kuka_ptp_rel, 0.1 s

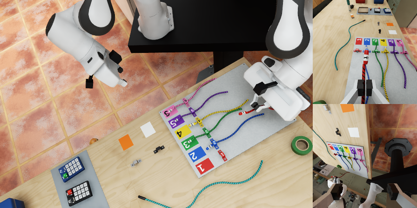R joints -5 -11 -6 141 39 56 22, 517 -363 1019, 11 53 -84, -82 -44 -38, 80. L joints 94 25 -71 131 116 40 62, 595 90 969, 49 -63 -60, -79 -62 1, 5. Camera 1003 -4 1793, -43 -24 -87, -13 97 -21

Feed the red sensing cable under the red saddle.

L: PTP_REL {A1 -3.79, A2 3.69, A3 2.16, A4 -2.68, A5 0.43, A6 1.51, A7 1.80}
L: GRIP(0.0)
